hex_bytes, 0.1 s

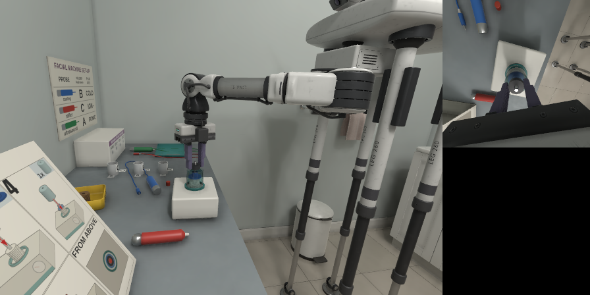R -67 222 614, 1 100 0, 80 -1 60, 30. Base. Camera 367, 1 26 96, 100 -5 0

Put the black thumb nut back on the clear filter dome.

8008008008027FBAD7FFF800800800
